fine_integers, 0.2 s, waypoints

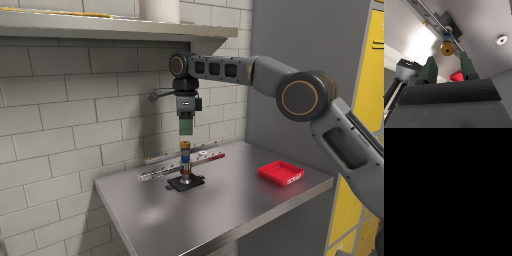R 608 -3 187, 0 0 -100, 68 -74 0, 50. Base. Camera 128 520 400, 63 -72 -29, -75 -66 -1
60823,-283,18744,29239,11415,22,4969,0,0,0

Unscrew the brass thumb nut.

61037,-267,18627,29304,11273,104,4969,54,0,-1
